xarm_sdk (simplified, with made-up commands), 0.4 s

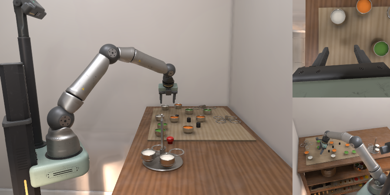R 689 141 94, 19 40 -90, 90 -44 0, 68. Base. Camera -73 -1094 406, 44 88 -19, 89 -45 -3
arm.set_servo_cartesian([689.2, 140.6, 94.0, -179.9, -26.3, 63.7])
arm.set_gripper_position(525)
base.move(0.0, 0.0, 0.0)

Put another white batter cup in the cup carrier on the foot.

arm.set_servo_cartesian([727.4, 224.3, 94.2, -179.9, -25.5, 63.7])
base.move(-0.1, -0.1, 0.0)
